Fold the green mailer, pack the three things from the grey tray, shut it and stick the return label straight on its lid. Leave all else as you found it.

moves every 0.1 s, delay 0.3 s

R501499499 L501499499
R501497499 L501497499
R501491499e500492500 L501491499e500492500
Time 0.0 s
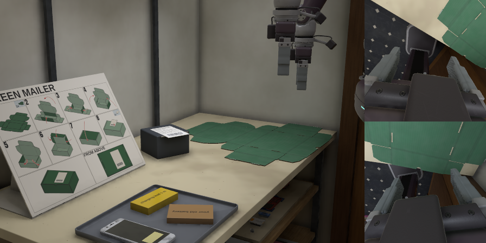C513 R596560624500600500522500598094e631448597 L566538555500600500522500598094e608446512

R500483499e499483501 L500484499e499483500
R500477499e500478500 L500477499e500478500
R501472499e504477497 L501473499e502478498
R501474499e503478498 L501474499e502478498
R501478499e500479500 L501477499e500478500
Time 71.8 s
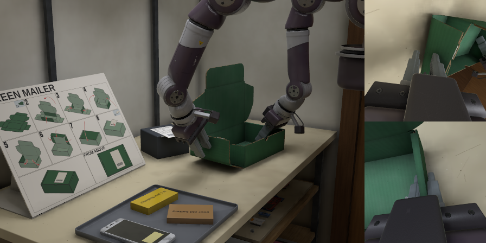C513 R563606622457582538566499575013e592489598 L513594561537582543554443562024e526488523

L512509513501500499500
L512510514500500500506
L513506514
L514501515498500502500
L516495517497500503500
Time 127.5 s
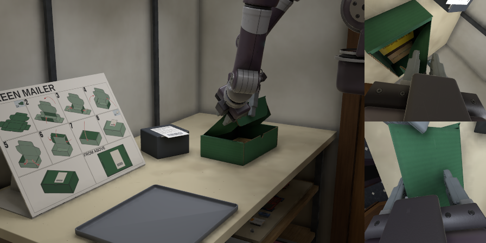C513 R543577597487593467420510559069e595474597 L529575583486560579448428546024e554475525

R507511496507505508500 L486491480492498493500
R507512497507505510500 L486494496483496485500
R507513498507505509500 L485495505479495482500
R507513500506505508500 L485494507478494482500
R507512499505504505500 L485493506478494482500
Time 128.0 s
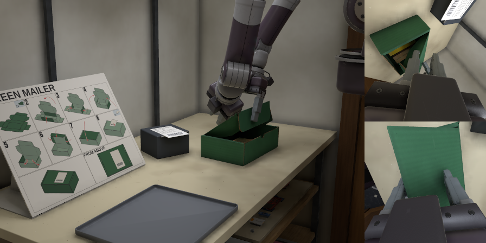C513 R545581595473594477423493563069e598471594 L522571571492570571440439552024e548466519

R507510498503503503500 L484493505479494483520
R507509497501502501500 L478494505478494489500
R508507496500502500500 L472495505478495497500
R509505493497501497500 L464495506478496507500
R509503489495499495515 L462496505480498513500
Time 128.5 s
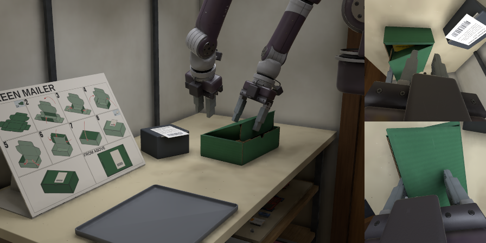C513 R547586595461591488428478565070e604475589 L512569574510591539422483560044e539458531

R512503488494498494500 L466497505484499513500
R514505488494498493524 L475498503488499510500
R513508490494498493500 L487498501494499506500
R510511493494499493500 L497498500498500503500
R507513495494499494500
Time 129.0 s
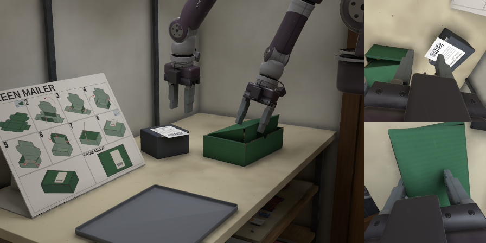C513 R550586592465592485426483565070e604474588 L496568576495599510421490561044e539462539

R503510498
R502508499498499498500
R502505499
hold
hold
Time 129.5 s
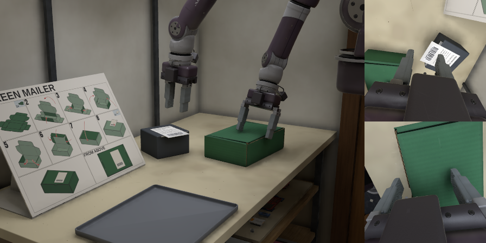C513 R553591590473594478424492564094e600477591 L494567577492599507422489561044e539463541

hold
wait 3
L502499501
hold
L501499500
hold
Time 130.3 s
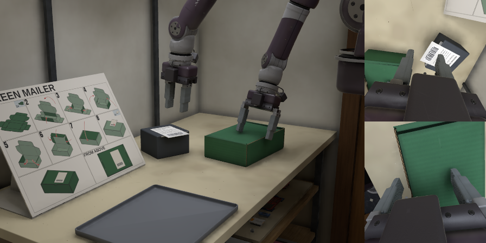C513 R553591590472594479424492564094e600477591 L494567577492599507422489561044e540463541

hold
R502488500 L510507489500502500500
R502475503499500499460 L516515481500504502500
R504468517498500500460 L507516486504505509500
R507471530498500500460 L494512496509505515500
R507480532498500499460 L486505503510504516500
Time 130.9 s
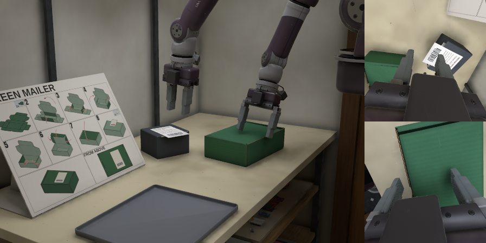C513 R553587591473594478424493564079e601473591 L497571573491599507423489563044e540462540

R505490527498500499461 L484500507509503515500
R504495523 L485498507509502514500
R504495522 L484497506509502514500
R505494523499500499500 L482494506510502517500
R507493531498500499500 L479490507514503524500
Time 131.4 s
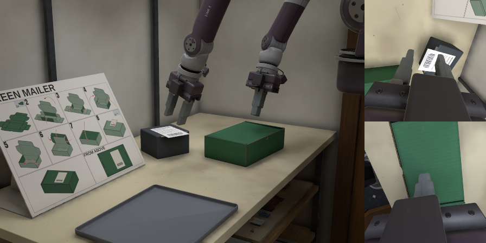C513 R555578604473593475423495564000e605467598 L492574574469593522433463564044e540462538

R507493534 L487493508516506525500
R506494528499499500500 L514508511515512513500
R504496518 L537521512513516501500
R502498508500500500500 L543523511511517496500
L535518507508513496500
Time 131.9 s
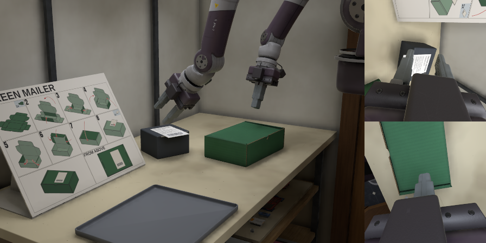C513 R558575619474593473423498564000e608468607 L484572578444570545457429556044e539467537

L519509503505507498500
L507503501502503499500
hold
hold
L499503502507501504500
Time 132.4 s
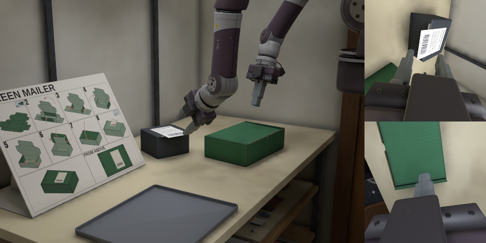C513 R558575622475593472423498564000e609469610 L499581582458564564465423554044e536476536

L497507504513501509500
R501499499 L497510504516500511500
L497509505517500511500
L496509507516501510500
L494508509514501509500
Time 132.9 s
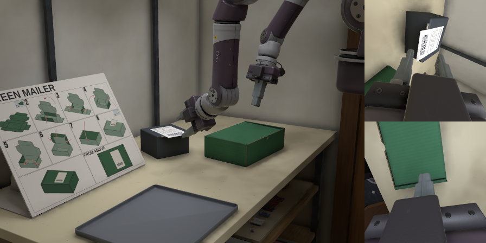C513 R559575622475593472423498564000e609469610 L498584584453550573474413542044e534487535

L494506511510500507500
L495503511506500504500
L497500507503500502500
hold
hold
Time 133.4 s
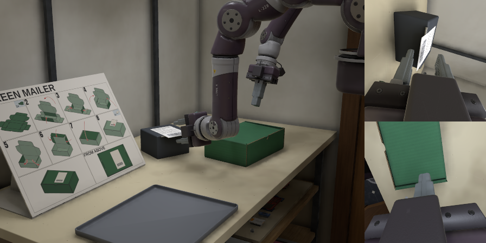C513 R559575622475593472423498564000e609468610 L495588588449528582485404524044e533503534

hold
L501500499500500500460
L501500499500500500460
L501499500500500500474
hold
hold
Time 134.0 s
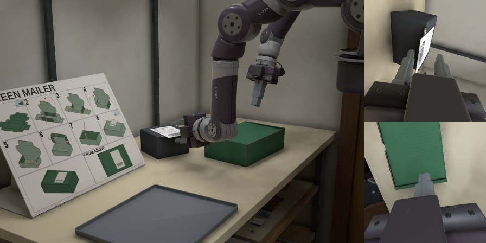C513 R559575622475593472423498564000e609469610 L494588589449526582486403522026e534505535

hold
hold
hold
L499487502496500498500
L498473504492500495500
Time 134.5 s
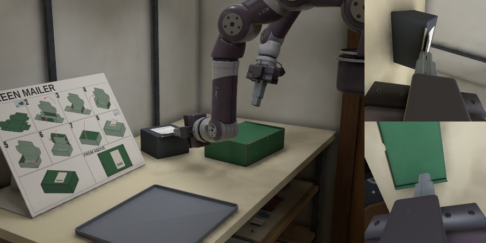C513 R559575622475593472423498564000e609469610 L495588589449526582486403522000e534505535

L497461506489500493500
L501455507487500492500
L516459507489498493500
L532469508492495495500
L545484509496493497500
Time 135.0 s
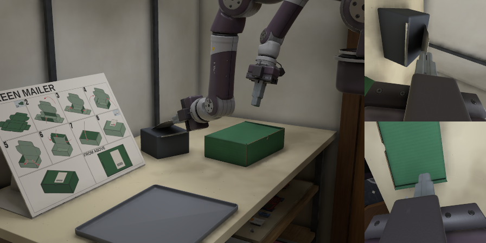C513 R558575622475593472423498564000e609469610 L494576591451540578479408534000e534490536

L551496509499493499500
L553502507500492500500
L553503506500491500500
L553502506500491501500
L553503506500492501500
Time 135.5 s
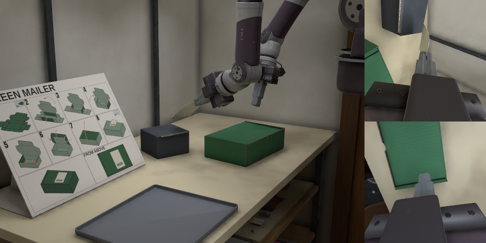C513 R559575622475593472423498564000e609469610 L513566595447550569469413539000e548469545

L553503506500492500500
L552504505500492500500
L546514503500493500500
R499500498 L537525500500495500500
R489502491498501501500 L525533495
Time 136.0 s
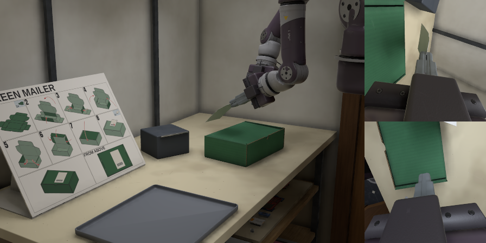C513 R559575622475593472423498564000e608469610 L541568598437550560464413534000e575470561

R478504484497501502500 L516536491
R473508478496501503500 L509530491
R473511476495501504500 L505520494
R479511480496501504500 L503510496
R487509486498500503500
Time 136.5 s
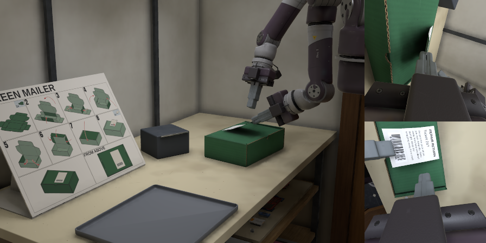C513 R553576618473591470423499564000e606471609 L556583596433550555462413532000e594484567

R494505492499500502500
hold
hold
hold
hold
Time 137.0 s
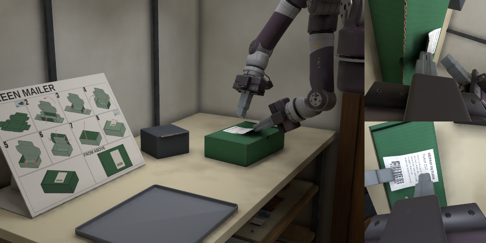C513 R545581611469588465424499565000e601478606 L557587595434550556462413532000e595490568

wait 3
R500506498500499500500
R500512498
R500514498500499500500
R501513498
R501511499
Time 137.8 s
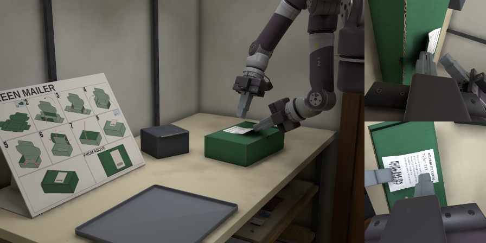C513 R545583610469588465423499564000e601479606 L557587595434550556462413532000e595490568

R501508499
R500506499
R500504499
hold
hold
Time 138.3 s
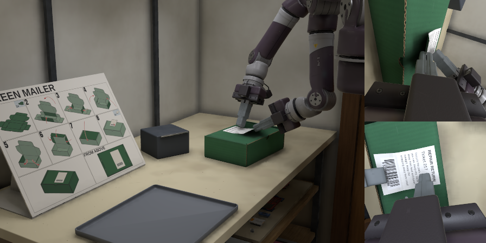C513 R545590610469588464423499564000e600485607 L557587596434550556462413532000e595490568

L500500498500500500510
hold
L500499499
hold
L503497493
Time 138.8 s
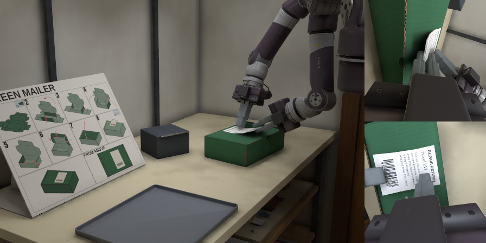C513 R545590610469588465423499564000e600486607 L556587595434550556462413532010e595490568

L510494482
L504489470
L487484462
R500500499503500498500 L470482459500500500530
R500497498507500494500e498498497 L462482460e444492488
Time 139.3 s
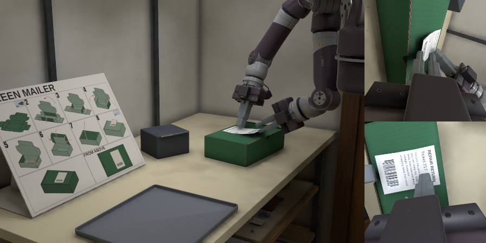C513 R545590610469588465423499564000e600486607 L559585591434550556462413532010e597489567

R500496497512500490500 L459483462
R499497496515500488500 L458484463
R499500496517500487500 L460485465
R499502496517500487500 L462485468
R499504497514500489500 L469488474
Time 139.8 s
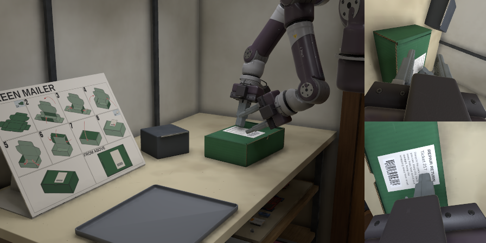C513 R544589610480595478423499564000e597482601 L539576569434551556461414533040e568483557

R500506500510500492500 L477492481
R501506501507500494500 L487495489
R502504500506500496500 L495497496
R502504500504500497500
hold
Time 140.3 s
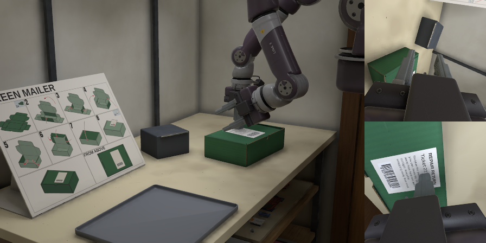C513 R543591609497600498423499564000e591483594 L525571557434550556462414533040e547478540

hold
hold
L501499500
hold
L501499501
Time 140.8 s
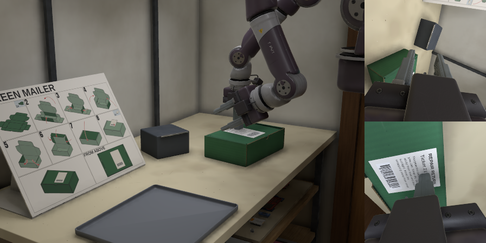C513 R543591609500600503423498564000e589484592 L524571557434550556462413532040e545477538

hold
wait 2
R501499498
R499495496
R492495488
R487497482 L502499499
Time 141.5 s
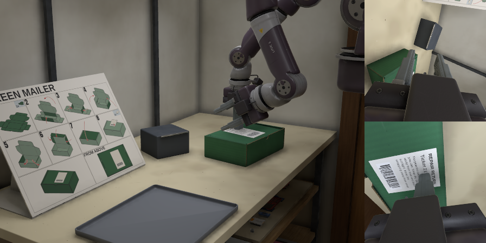C513 R543591609500600503423498563000e589484592 L524571557434550556462413532040e545477538

R491503486
R498507495
R501505500498500502500
R502503500496500504500
R503499499
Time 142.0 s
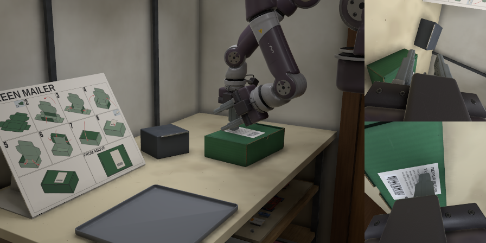C513 R539591603501600503423499564000e587486588 L524571557434550556462413532040e546477538

R507495496
R516495489
R523498483
R518503486
R508507494
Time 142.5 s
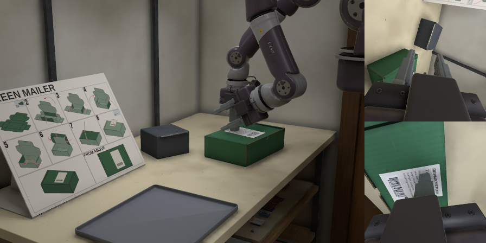C513 R541590602497600499423498564000e589482589 L524571557434550556462414533040e545477538

R502506500501500498500
R500503501503500497500
R501499502503500498500
R504495504
R510495511
